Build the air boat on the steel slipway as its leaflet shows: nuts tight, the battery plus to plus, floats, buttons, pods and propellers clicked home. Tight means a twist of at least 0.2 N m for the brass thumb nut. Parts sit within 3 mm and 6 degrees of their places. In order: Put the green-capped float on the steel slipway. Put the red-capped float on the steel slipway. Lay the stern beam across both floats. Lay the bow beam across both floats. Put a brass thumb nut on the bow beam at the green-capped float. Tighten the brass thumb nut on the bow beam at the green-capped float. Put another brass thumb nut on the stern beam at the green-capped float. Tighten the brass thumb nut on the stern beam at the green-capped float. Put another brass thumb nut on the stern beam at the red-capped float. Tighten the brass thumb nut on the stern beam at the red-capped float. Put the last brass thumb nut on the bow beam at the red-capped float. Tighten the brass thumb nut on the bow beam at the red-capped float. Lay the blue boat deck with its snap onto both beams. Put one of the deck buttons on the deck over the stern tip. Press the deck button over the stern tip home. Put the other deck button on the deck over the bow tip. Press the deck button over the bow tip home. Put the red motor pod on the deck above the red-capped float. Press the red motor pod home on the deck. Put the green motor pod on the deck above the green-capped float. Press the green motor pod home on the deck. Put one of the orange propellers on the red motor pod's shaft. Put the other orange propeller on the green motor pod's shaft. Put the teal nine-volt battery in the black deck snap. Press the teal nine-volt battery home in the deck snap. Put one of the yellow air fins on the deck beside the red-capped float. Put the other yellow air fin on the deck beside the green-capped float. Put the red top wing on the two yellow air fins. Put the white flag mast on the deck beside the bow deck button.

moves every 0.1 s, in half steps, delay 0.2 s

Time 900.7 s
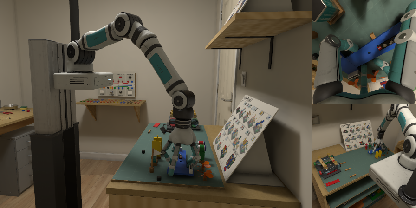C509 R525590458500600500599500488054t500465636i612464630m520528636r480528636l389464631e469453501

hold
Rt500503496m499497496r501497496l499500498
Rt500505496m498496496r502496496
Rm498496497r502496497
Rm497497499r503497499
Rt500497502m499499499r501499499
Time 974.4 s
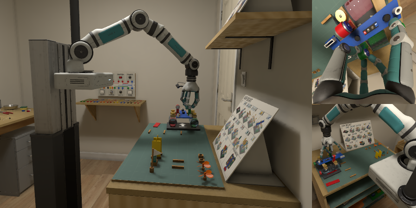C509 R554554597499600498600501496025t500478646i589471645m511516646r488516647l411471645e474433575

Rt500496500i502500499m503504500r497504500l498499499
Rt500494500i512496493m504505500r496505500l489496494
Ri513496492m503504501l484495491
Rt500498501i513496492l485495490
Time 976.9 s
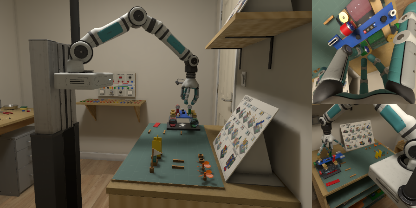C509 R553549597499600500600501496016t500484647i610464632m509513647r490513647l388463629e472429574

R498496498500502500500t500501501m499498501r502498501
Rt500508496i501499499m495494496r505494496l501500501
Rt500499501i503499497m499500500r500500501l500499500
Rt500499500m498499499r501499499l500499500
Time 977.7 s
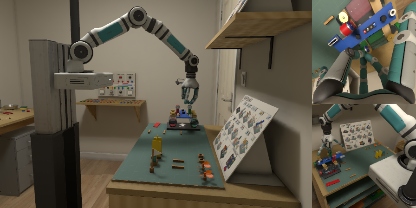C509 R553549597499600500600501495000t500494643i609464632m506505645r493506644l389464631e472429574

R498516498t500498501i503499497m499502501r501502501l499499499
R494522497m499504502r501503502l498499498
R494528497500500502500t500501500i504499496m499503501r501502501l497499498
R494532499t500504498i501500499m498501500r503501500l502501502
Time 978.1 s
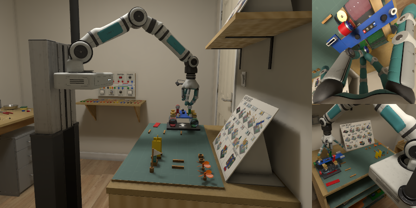C509 R554550597501600500600499496001t500491646i609464633m506505644r493505644l390464631e472430574

Ri499501501l506502505
Ri499500501
Rl505502504
Rl504501503
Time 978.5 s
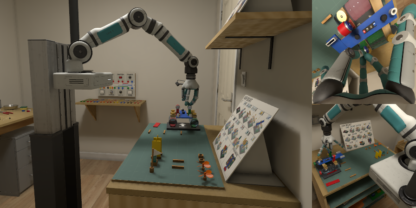C509 R554551597501600500600499496001t500490646i608465634m506505644r493505644l392465633e473431574

R492522497
R492506497
R494492497
R494478497
R494474497t500503498i499501501m497499499r503499499l501501501
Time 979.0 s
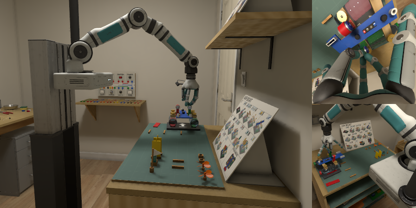C509 R554551597500600499600500496001t500491645i608465634m506505644r493505644l396466636e473430574

R494482497t500497502i504499496m500503502r500502502l491497493
hold
Ri505498495m499502501
hold
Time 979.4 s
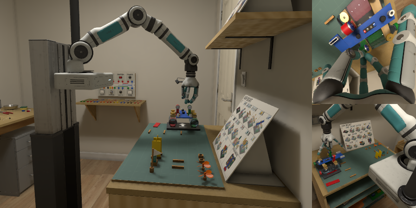C509 R553547597500600500600500496002t500493645i608465634m507506645r493507646l395466636e471428573

R498498498t500496500m501503500r499503499
Rt500493500m503506500r497506499
Rt500491500m504507500r496507500
Rt500494500
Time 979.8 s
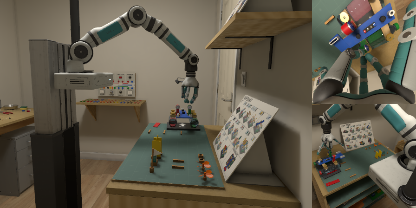C509 R553547597500600500600500496007t500489647i612463629m507509647r492509647l388463630e471428573

hold
hold
hold
hold
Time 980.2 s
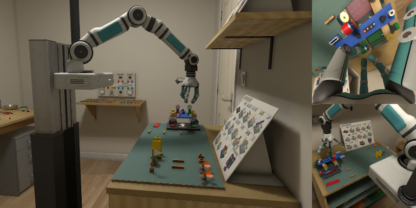C509 R553547597500600500600500496022t500481646i612463629m511515647r488515647l388463630e471428573

R498490498
R498484498
R496486498
hold
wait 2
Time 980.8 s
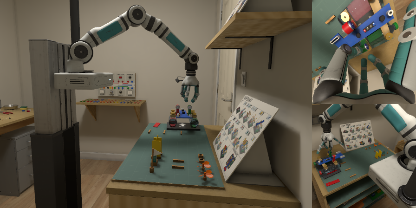C509 R553545597500600500600500496023t500481646i612463629m511515647r488515647l388463630e471427573

Rt500496501i499501501m502503501r498503501l501500500
Rt500479506i493503506m512517506r488517505l507502506
Rt500457506i483506512m527537506r473537506l516506512
Rt500444501i477507515m536549500r465549500l521507513
Rt500450494i480506512m531542494r470542494l518506509
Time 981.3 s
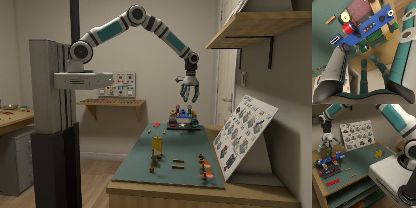C509 R553545597500600500600500496046t500468651i609465632m518524651r482524650l394465635e470427573

hold
Rt500486496i494502503
hold
hold
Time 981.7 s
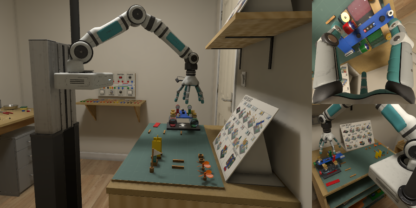C509 R553545597500600500600500496158t500412647i587471646m551571648r449570648l416473647e470427573

Rt500509501i495502501m496495501r504494501l506502501
Rt500530507i479507506m487482506r513482506l521507506
Rt500536507i479507505m487482505r513482505l521507505
Rt500536504i478507504m487482504r513482504l522507504
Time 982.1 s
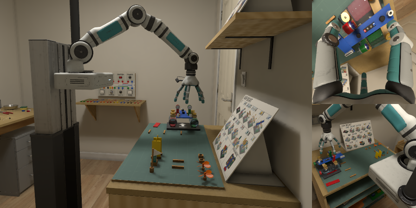C509 R553545597500600500600500496155t500415648i583473647m551570648r450569647l418473647e470427573

Rt500525500i478507502m486482502r513482502l522507502
Rt500517498i478507500m487482500r513482500l522507500
Rt500512497i479507499m487482499r513482499l521507499
Rt500511495i480506497m488483497r512483497l519506497
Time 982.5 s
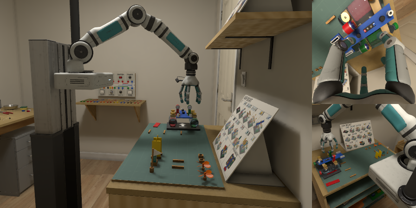C509 R553545597500600500600500496090t500456653i555482653m534547653r466546653l446482653e470427573

Rt500510494i484505496m491487496r509487496l515505496
Rt500506496i489504496m493491496r507491496l510503496
Ri493503496m496494496r504494496l507502496
Rl504501498
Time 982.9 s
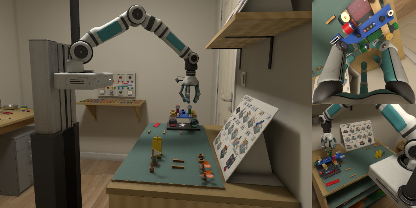C509 R553545597500600500600500496049t500470647i532489649m520528649r480527649l468490649e470427573

R499498492500502500500
R496498465496510500500i499500500
R493498431492522499500
R493496397488532499500
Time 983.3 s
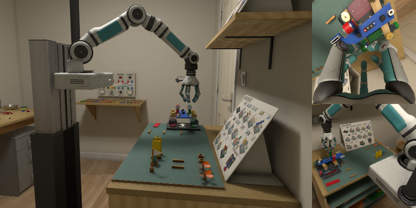C509 R553545596500600499600500494041t500471647i527492646m517523646r483523646l473491647e471427573

R493498375484540496500
R492498366484544496500
R490498366485544494500
R490498366483544494500
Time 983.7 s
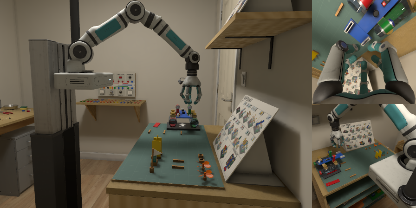C509 R552545573500599490595497469041t500471647i527491647m517523646r483523646l473491647e470424566

R492500366483544492500
R492502364483544490500
R491502364483544490500
R490502366485544490500
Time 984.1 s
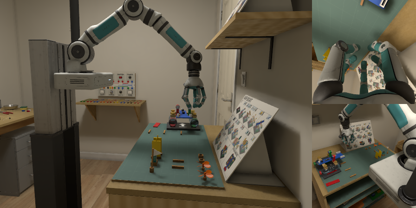C509 R550545543499598478579487440041t500471647i527491647m517523646r483523646l473491647e469422556

R492504366485544488500
R492506364483542486500
R492508364483540486500
R492512366484540484500
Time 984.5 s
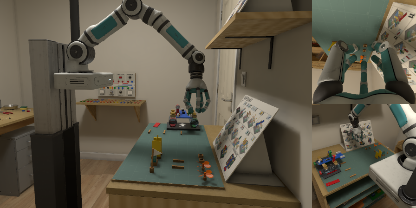C509 R548546513498595468554474420041t500471647i527491647m517523646r483523646l473491647e470423545

R492514366484540482500
R490522368484540482500
R492528370484538484500
R493544375484534484500
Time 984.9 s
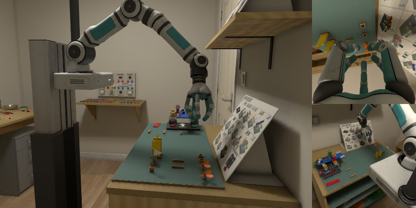C509 R546549484497591458524460412041t500471647i527491647m517523646r483523646l473491647e471428534

R494560385486532484500
R495576413489524489500
R498582443491516493500
R499568474494510495500
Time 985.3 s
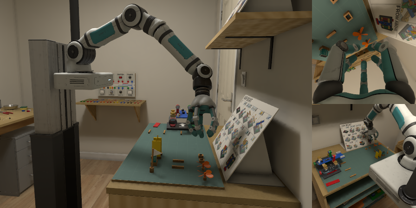C509 R545561457494586450496450414041t500471647i527491647m517523646r483523646l473491647e475440522

R499546492
R498522500498500500500
hold
hold
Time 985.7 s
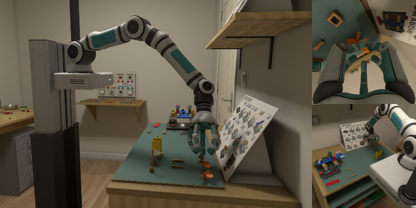C509 R545574451493585448489447416041t500471647i527491647m517523646r483523646l473491647e478453517

hold
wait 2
R500498504
hold
hold
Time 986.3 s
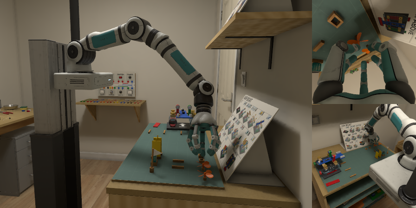C509 R545574452493585447489447416041t500471647i527491647m517523646r483523646l473491647e478454517

R498498500
hold
R498502500
R498520500
R498538500500502498500
R498540500
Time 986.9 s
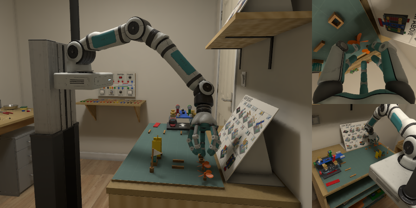C509 R545574452493585447489447416041t500471647i527491647m517523646r483523646l473491647e479455517

R498532500
R496524500
R496518500
R498510500
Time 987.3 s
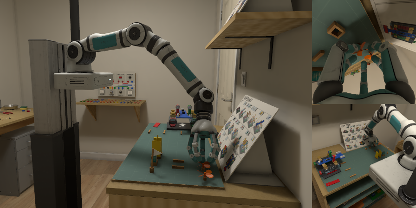C509 R545582452493585447488447416041t500471647i527491647m517523646r483523646l473491647e480461517

hold
hold
hold
Ri496501500l504501500
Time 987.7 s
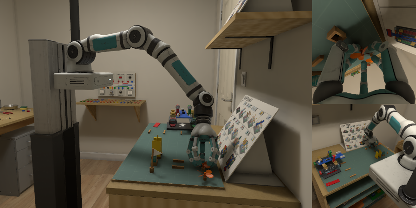C509 R545585452493585447488447416041t500471647i527491647m517523646r483523646l473491647e480463516

hold
hold
Ri496501500l504501500
Ri496501500l504502500
Ri496501500
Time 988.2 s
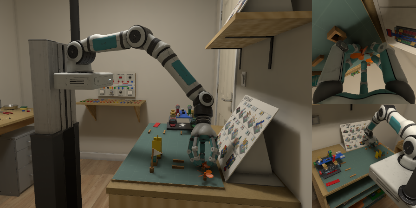C509 R545585452493585447488447416041t500471647i523492647m517523646r483523646l477492647e480463516

Ri496501500l504502500
Ri496501500l504501500
Ri496501500l504501500
Ri496501500l504501500
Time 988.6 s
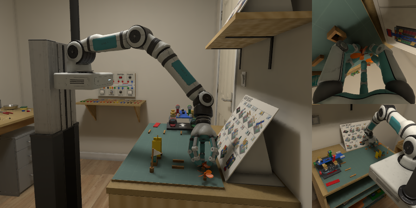C509 R545585452493585447488447416041t500471647i519494647m517523646r483523646l481494647e480463516

Ri496501500l504501500
Ri496502500
R498496500l504500500
R498486500i496501500
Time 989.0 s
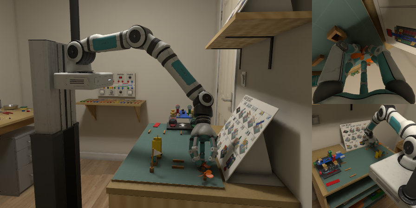C509 R545585452493585447488447416041t500471647i516495648m517523646r483523646l483495648e480463516

R498472500l504500500
R498456502502502498500i495500499
R495446508504502498500i494500498l505501499
R495424524510504497500
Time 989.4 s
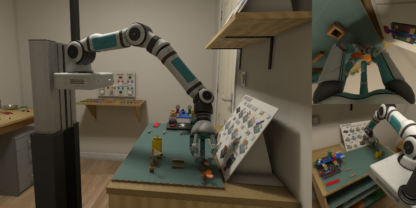C509 R545581452493585448488447416041t500471647i516495649m517523646r483523646l483494650e480461517

R493408546518504498500
R490410573526504501500
R487428599534502502500
R488448615540500502500
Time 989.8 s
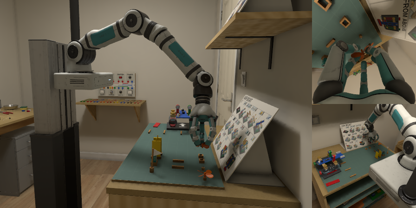C509 R544565459494590456485456412041t500471647i516495649m517523646r483523646l484494650e476446519

R487462623542498501500
R486472625546498501500
R486480627548498499500
R484486627551498497500
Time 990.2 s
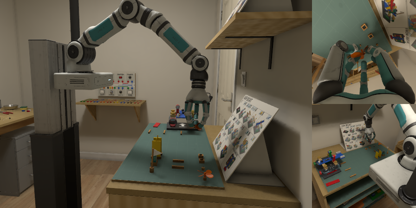C509 R542555485493598483485483403041t500471647i516495649m517523646r483523646l484494650e471432525

R485490625551498497500
R485492625551498495500
R484496627553498494500
R484498629553500494500
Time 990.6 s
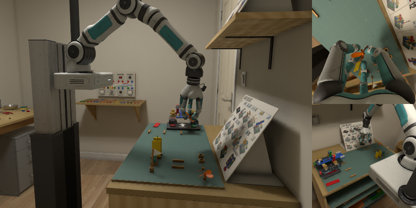C509 R539552513496598519487518402041t500471647i516495649m517523646r483523646l484494650e468426528

R486500627551500493500
R484504627551502491500
R484506629549504489500
R484508629547506489500
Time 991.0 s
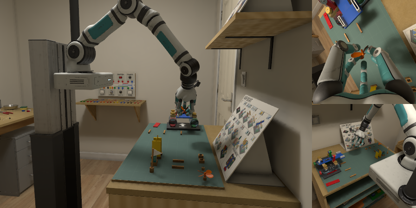C509 R537551542500585553489553416041t500471647i516495649m517523646r483523646l484494650e468425531

R482510627543506491500
R483514617539508490500
R487518603533508492500
R490522575521506494500
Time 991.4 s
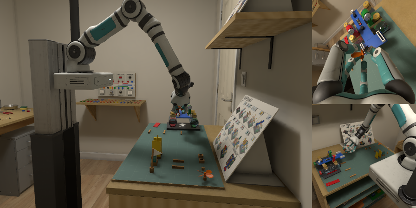C509 R534552570509563577491578437041t500471647i516495649m517523646r483523646l484494650e472428535

R493520546512504497500
R496512520
R498504504
hold
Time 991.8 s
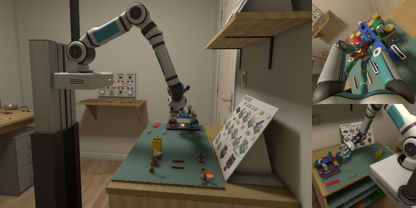C509 R533557585514552585492586449041t500471647i516495649m517523646r483523646l484494650e476434540

hold
hold
hold
R496498498
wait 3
R498496498494500501500
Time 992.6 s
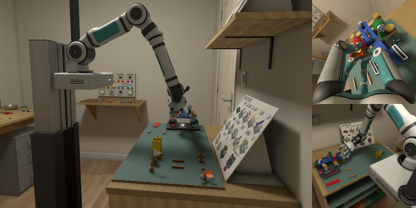C509 R533557585514551585492586449041t500471647i516495649m517523646r483523646l484494650e477435540

R500492500490498501500
R500492504492498499500
R497498508
R497498506
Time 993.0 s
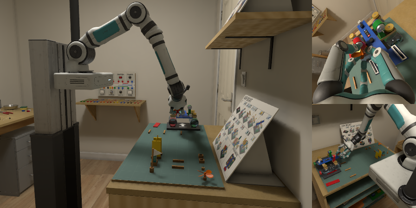C509 R533556585513555582492583445041t500471647i516495649m517523646r483523646l484494650e476433541

R500498504
hold
R498498502
hold
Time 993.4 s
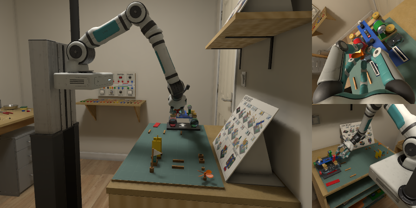C509 R534556586513556582492583445041t500471647i515496649m517523646r483523646l484495650e476432542

hold
R497498494
R497498488
R497498490
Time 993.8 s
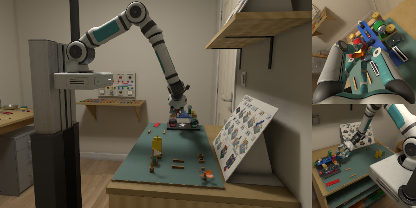C509 R533556586513556582492583445041t500471647i515496649m517523646r483523646l484495650e476432542

hold
hold
R498498498
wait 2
R496498500502500500500
R496498502
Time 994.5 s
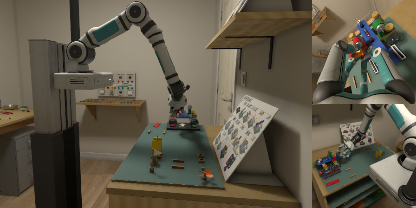C509 R533556585513556582492583445041t500471647i516496649m517523646r483523646l484495650e476432541

R498498502
R500498504
R499498506
R497498506
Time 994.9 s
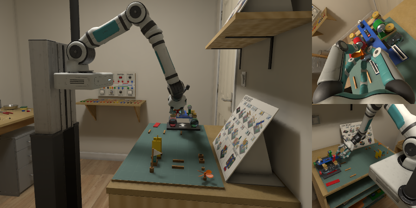C509 R533556585513555582492583445041t500471647i516496649m517523646r483523646l484495650e476432541

R498498504
hold
hold
R497500494
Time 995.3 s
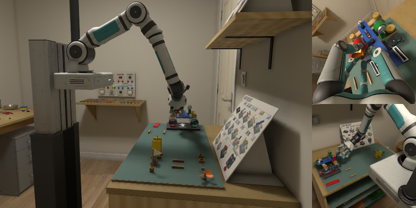C509 R533556586513555582492583445041t500471647i516496649m517523646r483523646l484495650e476432542

R495500487
R497498488
hold
hold
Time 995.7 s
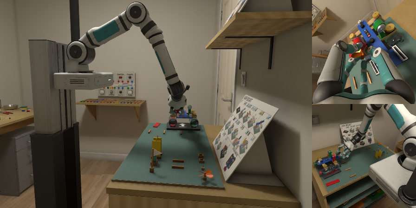C509 R533556585513555582492583445041t500471647i516496649m517523646r483523646l484495650e476432541

hold
R498500500502500500500
hold
R498500500502498500500
R498498504
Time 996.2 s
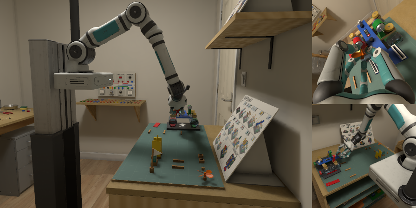C509 R533556585513555583492584446041t500471647i516496649m517523646r483523646l484495650e476433541

R497498506
R497498508
R497498506
R498498504
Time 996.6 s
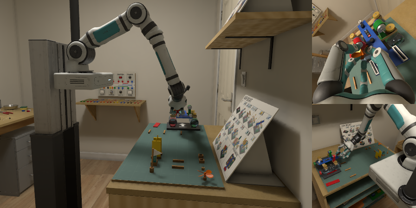C509 R533557586512554583492584446041t500471647i516496649m517523646r483523646l484495650e476433541

hold
hold
hold
R500498504
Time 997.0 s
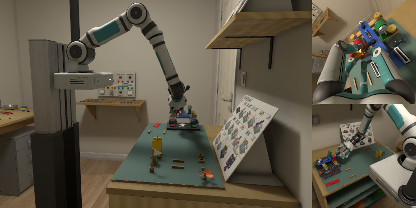C509 R533557587512554583492584446041t500471647i516496649m517523646r483523646l484495650e477433542

R499498508
R499498510
R499498510
hold
hold
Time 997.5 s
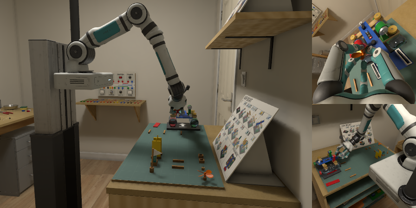C509 R534557588512554583492584446041t500471647i515496649m517523646r483523646l484495650e477433543

hold
R496498496
R497498490
R497500492
hold
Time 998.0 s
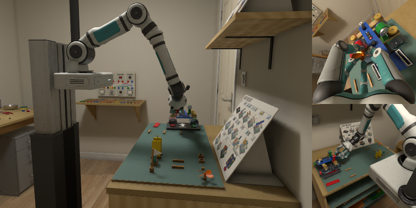C509 R534556589513554583492584447041t500471647i515496649m517523646r483523646l484495650e477433543

hold
hold
Ri504499500l496499500
hold
Ri504499500
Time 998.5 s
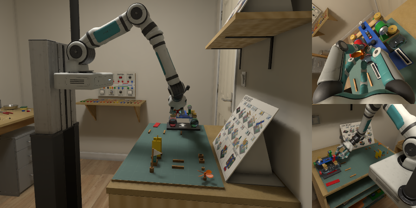C509 R533557588512554583492584446041t500471647i516494650m517523646r483523646l484493650e477433542

Ri504499500l496499500
Ri504499500l496499500
Ri504499500l496499500
Ri504499500l496499500
